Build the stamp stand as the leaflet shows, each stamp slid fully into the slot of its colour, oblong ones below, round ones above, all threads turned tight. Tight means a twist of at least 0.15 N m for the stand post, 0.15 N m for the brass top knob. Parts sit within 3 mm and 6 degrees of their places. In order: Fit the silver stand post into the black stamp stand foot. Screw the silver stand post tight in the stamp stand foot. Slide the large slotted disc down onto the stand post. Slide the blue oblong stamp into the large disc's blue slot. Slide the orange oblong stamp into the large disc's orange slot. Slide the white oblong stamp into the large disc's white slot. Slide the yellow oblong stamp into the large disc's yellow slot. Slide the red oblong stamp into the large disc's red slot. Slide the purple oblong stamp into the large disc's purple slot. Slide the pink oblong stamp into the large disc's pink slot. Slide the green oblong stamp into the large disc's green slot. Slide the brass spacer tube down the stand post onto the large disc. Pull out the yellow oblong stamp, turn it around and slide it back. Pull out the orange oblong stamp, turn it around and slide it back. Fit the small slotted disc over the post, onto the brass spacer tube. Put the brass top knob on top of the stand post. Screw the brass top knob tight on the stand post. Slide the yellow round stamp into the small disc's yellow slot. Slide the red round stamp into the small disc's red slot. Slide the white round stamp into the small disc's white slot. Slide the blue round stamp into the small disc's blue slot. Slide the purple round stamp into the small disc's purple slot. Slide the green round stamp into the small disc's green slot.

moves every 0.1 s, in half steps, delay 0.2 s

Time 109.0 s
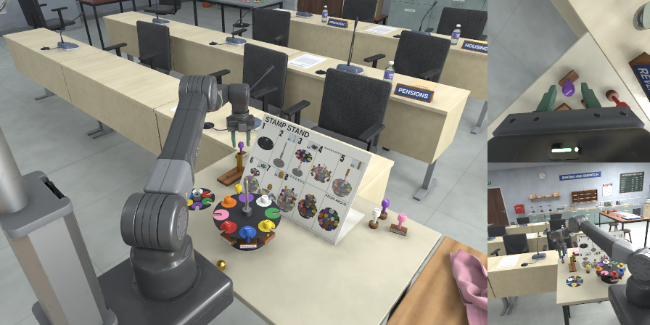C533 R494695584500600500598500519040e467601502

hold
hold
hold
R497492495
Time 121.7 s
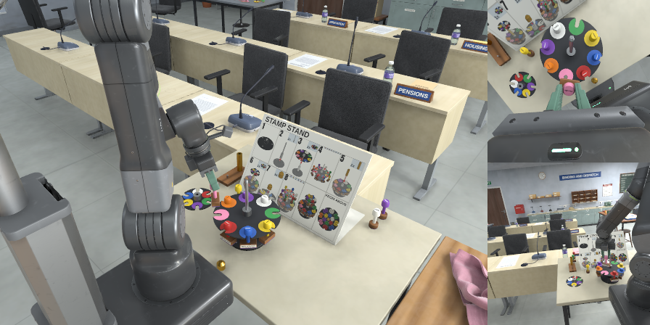C533 R475660463524597507530500405024e452525411

R486586506
R493560502
R498532499499500502500
R501514498
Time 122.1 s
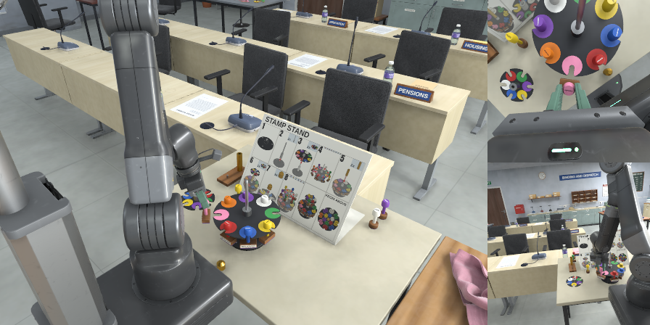C533 R470677465524597507526500403024e449532440

hold
hold
hold
hold
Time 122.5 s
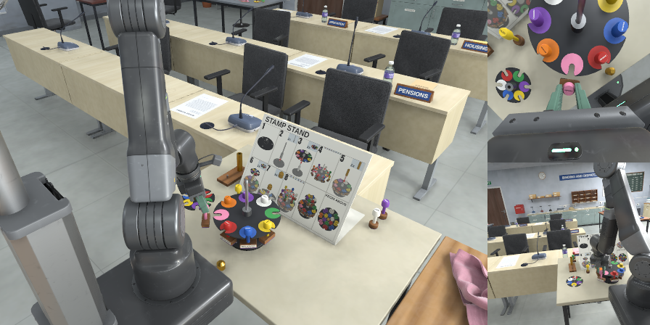C533 R470679465523597506526500403024e450534443

hold
R504500499
R505502497
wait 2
R500498500
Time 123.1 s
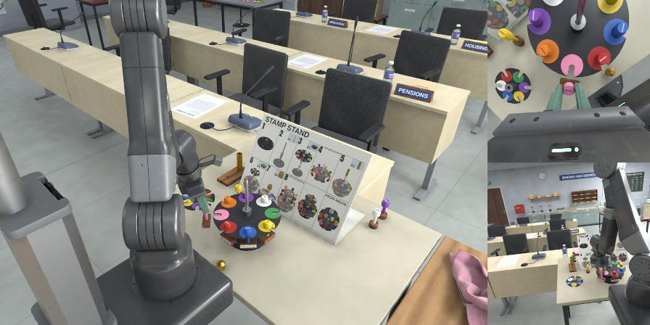C533 R471679465523597506526500403024e451534443

R502498501
R512504501
R523508500
R532510499
